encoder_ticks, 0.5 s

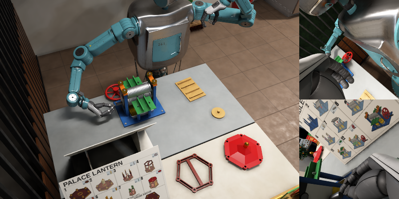R joints -1 71 2 65 151 -77 12, 420 -468 102, 0 100 0, 85 0 -52, 0, tips 12 51 122, 21 49 124, 3 52 126. L joints 96 49 -27 122 136 -102 -7, 285 192 372, 0 0 -100, 18 98 0, 38, tips 15 -20 124, 21 -74 125, 4 -73 125. Torso joints 237. Base. Camera 1349 -648 1246, -59 26 -76, 40 91 0
2038,2850,2068,2791,3769,1167,2182,0,12,51,122,21,49,124,3,52,126,3142,2609,1742,3439,3594,882,1968,38,15,-20,124,21,-74,125,4,-73,125,237,0,0,2048

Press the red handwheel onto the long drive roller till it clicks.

2022,2834,2102,2810,3742,1172,2200,0,16,56,119,21,45,122,4,46,123,3141,2610,1742,3439,3593,883,1968,38,15,-20,124,21,-74,125,4,-73,125,238,0,0,2048
